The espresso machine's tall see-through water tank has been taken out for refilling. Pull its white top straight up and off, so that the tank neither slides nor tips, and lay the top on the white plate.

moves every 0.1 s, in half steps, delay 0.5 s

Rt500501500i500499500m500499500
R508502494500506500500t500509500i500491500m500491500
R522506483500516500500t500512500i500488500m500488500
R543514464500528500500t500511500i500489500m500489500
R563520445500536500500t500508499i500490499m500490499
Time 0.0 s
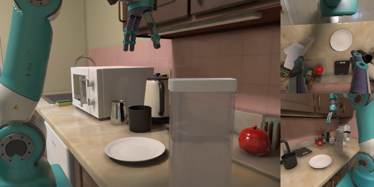C509 R501490388500600500446500584106t500437622i510562623m490562623e449468367

R576524435500538500500t500507499i500489499m500489499
R582526433500540500500t500506500i500489500m500489500
R579526435499540498500t500506500i500495500m500495500
R574524436497540500500t500507500i500495500m500495500
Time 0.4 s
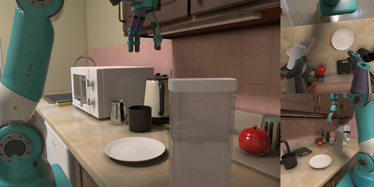C509 R506491384500600500456500590089t500448623i510551624m490551624e452468367

R559518449497534500500t500508500i500495500m500495500
R541512465499524498500t500498500i500498500m500498500
R522506483499514498500t500508500i500490500m500490500
R508504494t500501500i500498500m500498500
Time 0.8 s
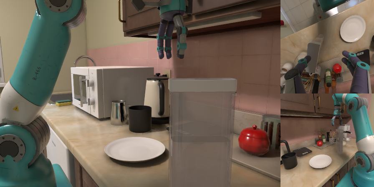C509 R524497368500600501488499599070t500456622i510540623m490540623e466473365

Rt500504500
Rt500504500i500497500m500497500
Rt500501500i500502500m500502500
hold
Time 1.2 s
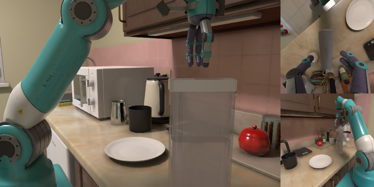C509 R532500361500600500503500600062t500459623i510536623m490536623e476478362

hold
R500510500
R501528502
R501538502
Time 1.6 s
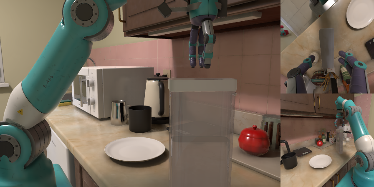C509 R532500361500600500503500600055t500464622i510534623m490534623e476478362

R501542502502500499500t500501500i500499500m500499500
R500536500
R500526500t500507500i500495500m500495500
R500514500t500504500i500496500m500496500
Rt500506499i500495500m500495500
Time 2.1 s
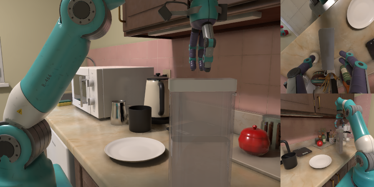C509 R532505362500600500503500600057t500464622i510535623m490535623e472476362

Rt500512497i500490498m500490498
Rt500501500i500499500m500499500
Rt500501500i500495500m500495500
Rt500502500i500498500m500498500
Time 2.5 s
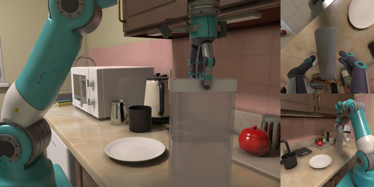C509 R532511362500600500503500600050t500468623i510532623m490532623e469474362

Rt500511498i500492499m500492499
Rt500518495i500488497m500488497
Rt500518495i500487497m500487497
Rt500518495i500486497m500486497
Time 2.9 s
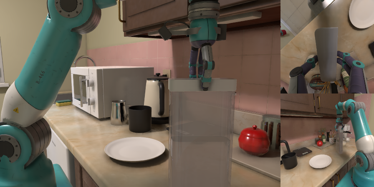C509 R532511362500600500503500600040t500473622i510527623m490527623e469474362

Ri500485497
hold
Rm500486496
hold
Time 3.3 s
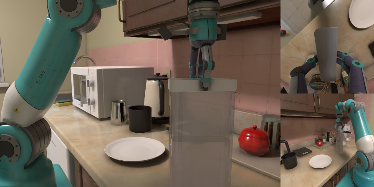C509 R532511362500600500503500600036t500475621i510525623m490525623e469474362

hold
R500498500
R500494500
R500484500
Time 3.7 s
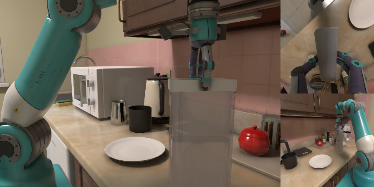C509 R532511362500600500503500600035t500475622i510524623m490524623e469474362

R500476500
R500472500
R500470500
R501472502
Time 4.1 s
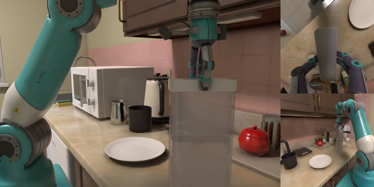C509 R532510362500600500503500600035t500475622i510524623m490524623e469474362

R501482502
R500490500
hold
hold
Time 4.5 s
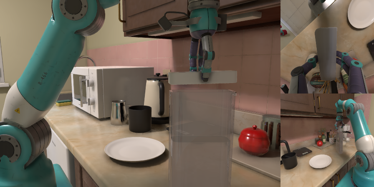C509 R532504362500600500503500600035t500475622i510524623m490524623e472476362

hold
R496498508
R490498516
R481498530
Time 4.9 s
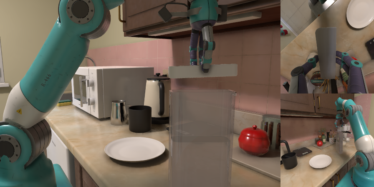C509 R532502362500600500503500600035t500475622i510524623m490524623e474477362

R470500546
R460506565
R454514577
R449522584
R447530585
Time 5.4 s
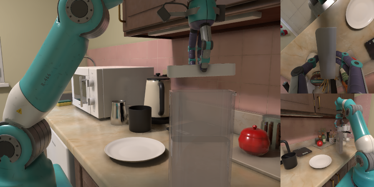C509 R531502364500600500503500600035t500475622i510524623m490524623e471475363

R449538584
R451546580
R454554577
R456560573
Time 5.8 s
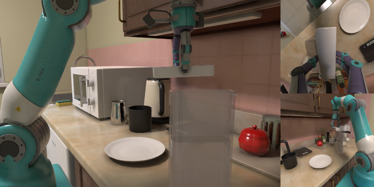C509 R522504379501600500503500600035t500475622i510524623m490524623e460471368

R459568568
R463574563
R466582557
R468586550
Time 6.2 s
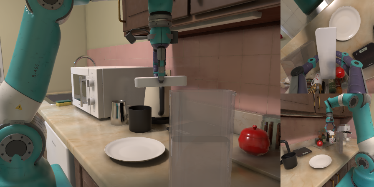C509 R511513396501600500503500600035t500475622i510524623m490524623e452468370

R472590542
R479590535
R487584526
R492574516
